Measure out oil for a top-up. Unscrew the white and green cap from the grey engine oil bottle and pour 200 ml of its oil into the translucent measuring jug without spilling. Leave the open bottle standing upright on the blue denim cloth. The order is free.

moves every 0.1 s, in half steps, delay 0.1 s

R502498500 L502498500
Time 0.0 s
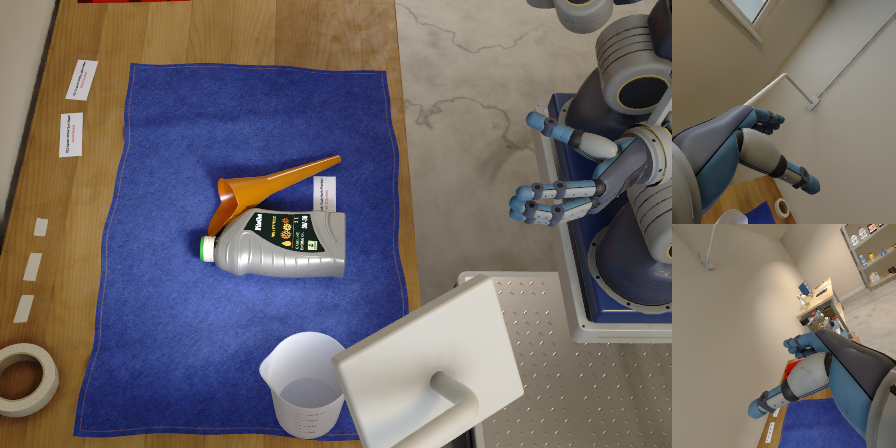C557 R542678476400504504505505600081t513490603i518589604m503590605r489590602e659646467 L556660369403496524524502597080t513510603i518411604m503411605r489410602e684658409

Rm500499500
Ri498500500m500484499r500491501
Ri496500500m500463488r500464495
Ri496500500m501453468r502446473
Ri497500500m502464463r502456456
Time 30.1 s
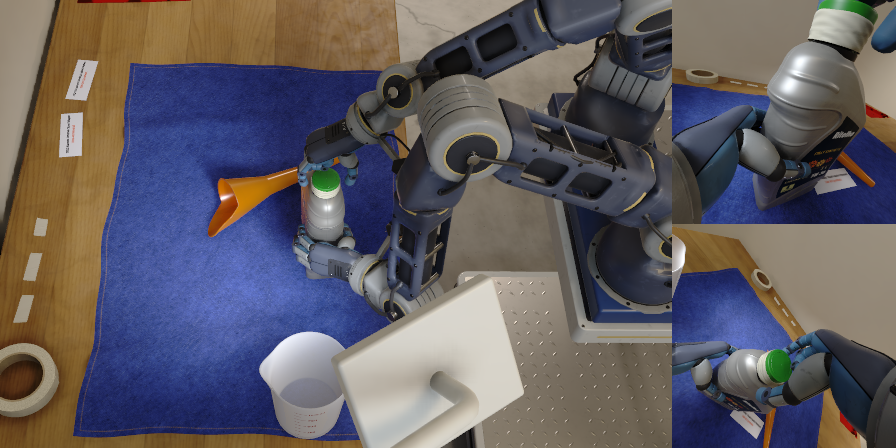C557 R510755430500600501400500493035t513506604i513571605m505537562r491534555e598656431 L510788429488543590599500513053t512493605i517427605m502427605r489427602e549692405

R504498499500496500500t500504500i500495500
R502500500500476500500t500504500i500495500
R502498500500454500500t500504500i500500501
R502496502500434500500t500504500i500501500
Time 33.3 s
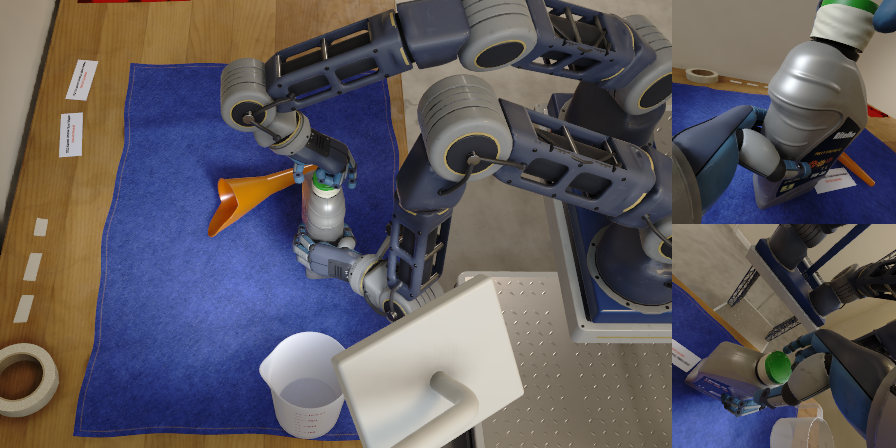C557 R509754430500600500600500492042t513502604i512578605m505536560r491534554e559683441 L510788429489543590599499513053t512493604i519428606m504427605r490426602e549692405

Rr500500501
R504500499500500502500
R504500499500510502500 Lt506448478i498532492
R504498501500538502500
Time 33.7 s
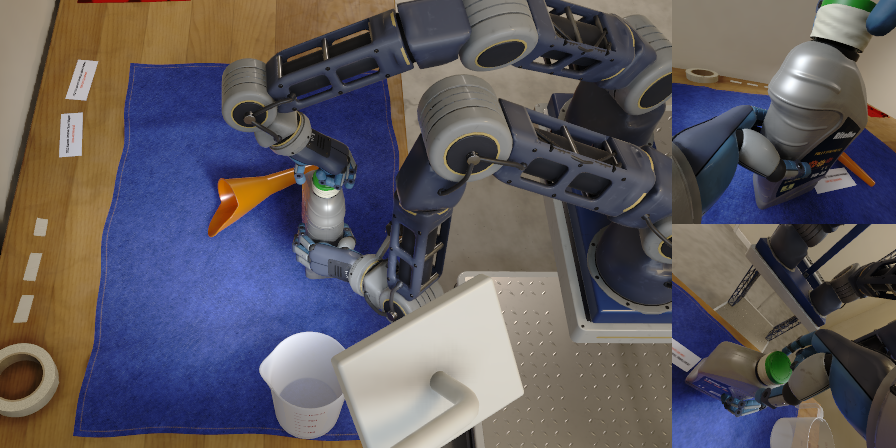C557 R509754430500600500600500492039t513504604i513575605m505537562r491534555e559683441 L510788429489543590599499513053t512493604i519428606m504427605r490426602e549692405

R502496502500568500500
R502498502500590500500
R504498503500604502500
R504498503500608502500
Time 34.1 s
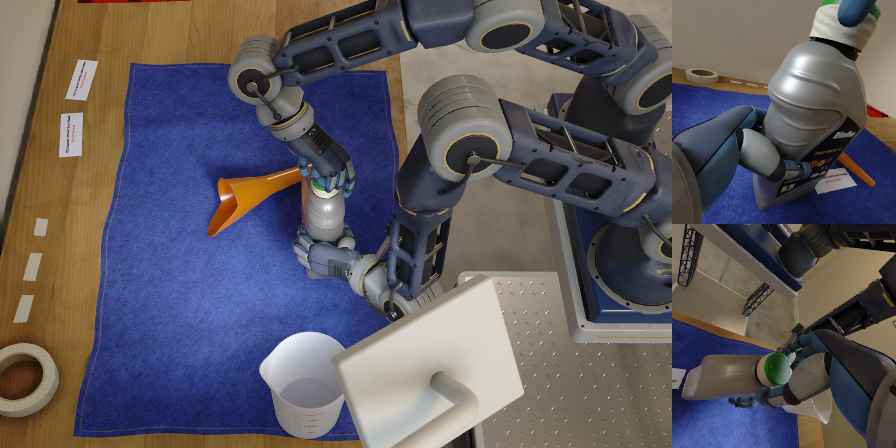C557 R509754430500600501581501441039t513504604i513575605m505537562r491534555e561678445 L510788429488543590599500513053t513493604i518428605m504427605r489427602e549692405

R504496501500608500500
R504498501498608500500
R504498501498608502500
R504498501500608502500
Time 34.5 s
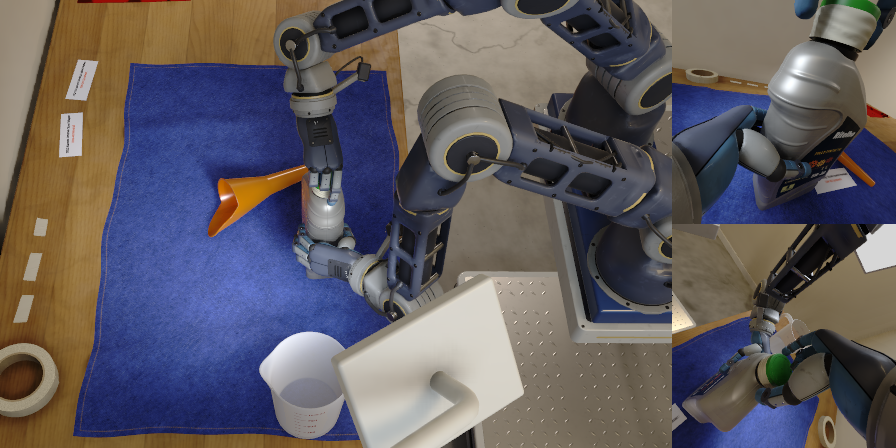C557 R510754430500600500511500401039t513504604i513575605m505537562r491534555e571666448 L510788429488543590599500513053t513493604i518428605m504427605r489427602e549692405

R504496501500608502500
R504498501500608502500
R502498500502608500500
R502498498502608500500
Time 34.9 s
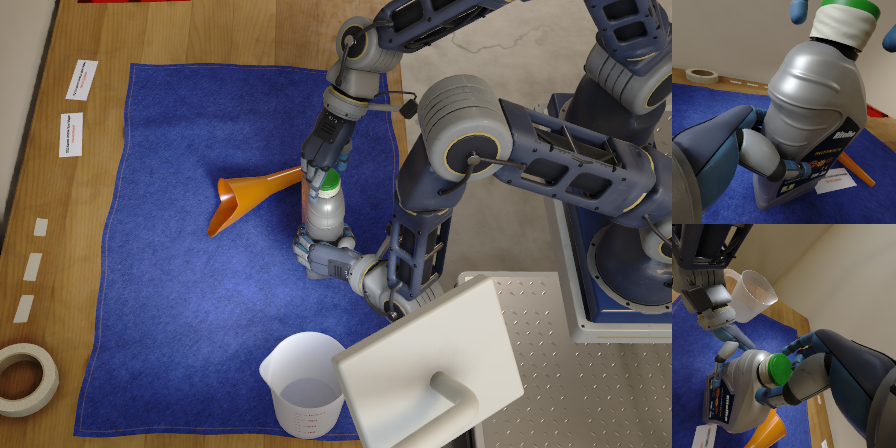C557 R510754430500600500435500424039t513504604i513575605m505537562r491534555e585656447 L510788429489543590599500513053t513493604i518428605m504427605r489427602e549692405

R502498498500600502500
R504498499502578502500e539504448
R502498498502560500500
R501498496502538502500
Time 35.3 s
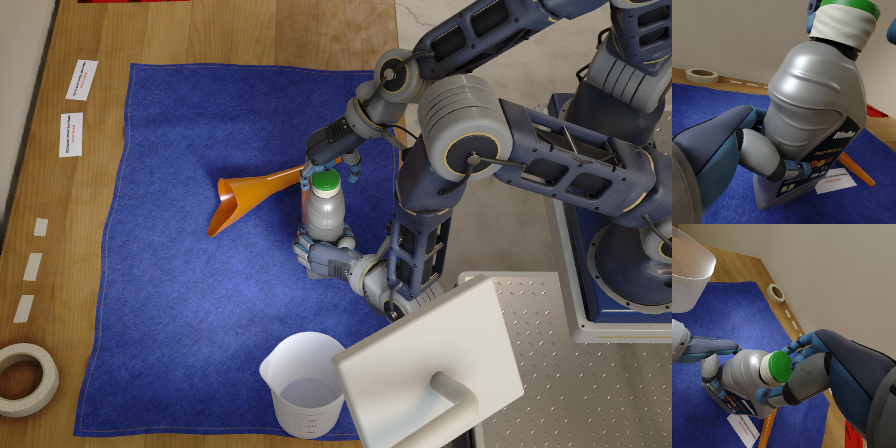C557 R511754430500600500403500476039t513504604i513575605m505537562r491534555e596653440 L510788429488543590599500513053t513493604i518428605m504427605r489427602e549692405

R500496498500516502500
hold
R502498500500500500500
hold
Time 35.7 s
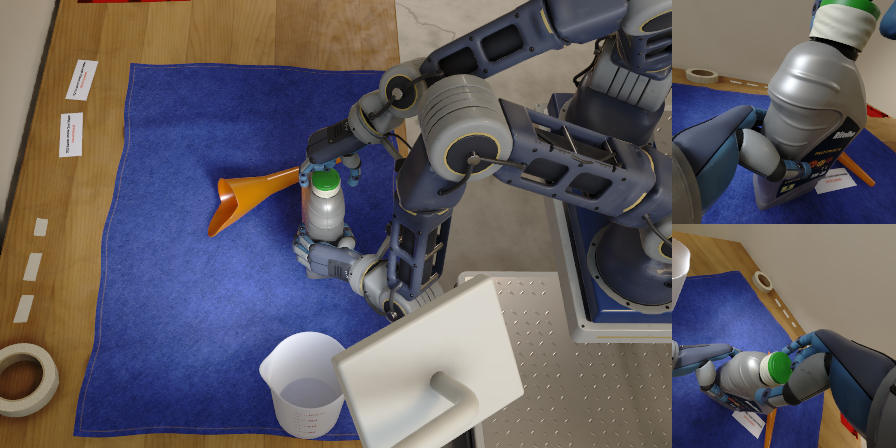C557 R511754430500600500400500493039t513504604i513575605m505537562r491534555e600656431 L510788429488543590599500513053t513493604i518428605m504427605r489427602e549692405

Lt507448478
hold
hold
R502500502
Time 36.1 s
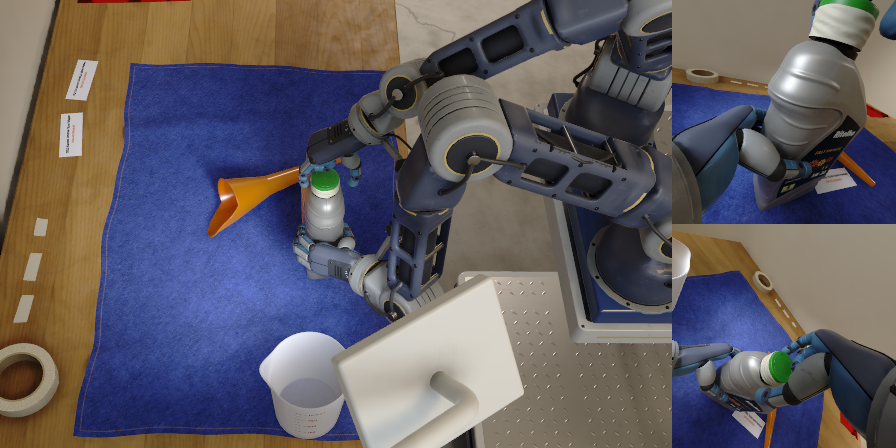C557 R511754430500600500400500493039t513504604i513575605m505537562r491534555e600656431 L510788429488543590599500513053t513493605i518428605m504427605r489427602e549692405

hold
hold
hold
Rt500505500i500493500
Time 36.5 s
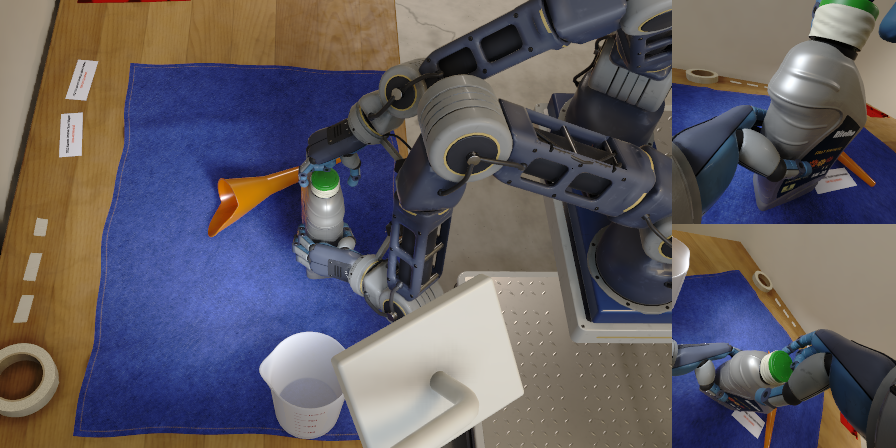C557 R510754430500600500400500493039t513504604i513575605m505537562r491534555e599656431 L510788429488543590599500513053t514493605i518428605m504427605r489427602e549692405

hold
Ri500493500
Rt500504500i500495500
Rt500504500i500500501
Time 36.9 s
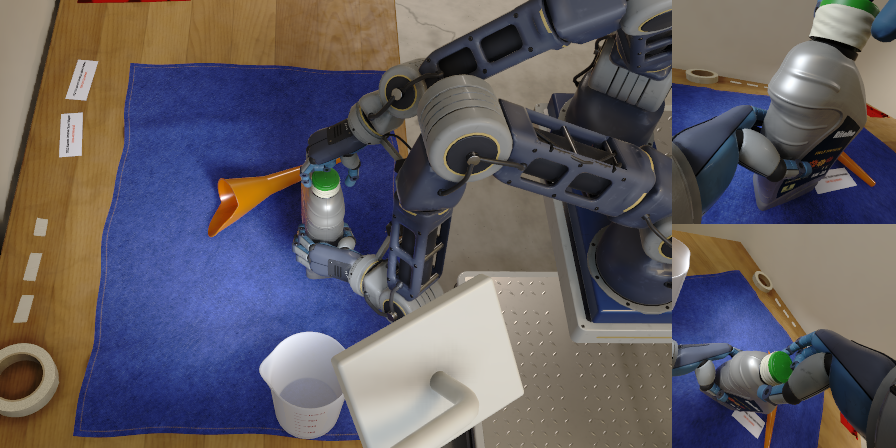C557 R510754430500600500400500493032t513509604i513568605m505537562r491534555e599656431 L510788429488543590599500513053t514493605i518428605m504427605r489427602e549692405

Rt500504500
Rt500504500i500501500
Rt500504500
Rt500504500i500501500
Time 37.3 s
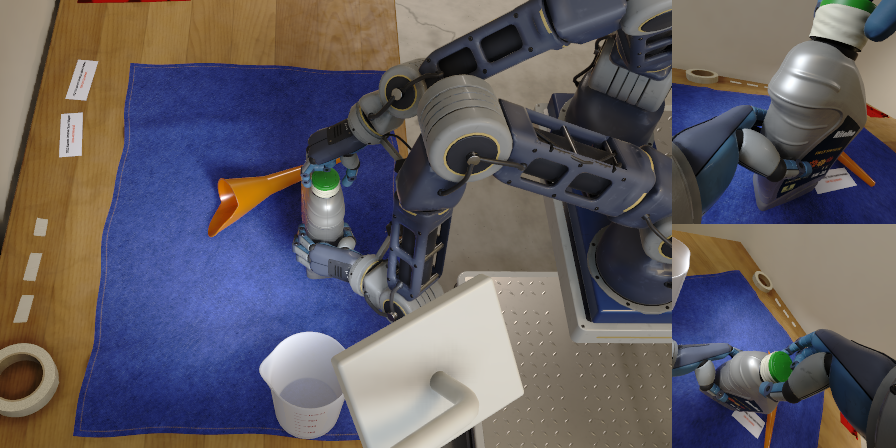C557 R510754430500600500400500493028t513513604i512569605m505537562r491534555e599656431 L510788429488543590599500513053t514493605i518428605m504427605r489427602e549692405

Rt500504500
Rt500503500
Rt500503500
Rt499503500
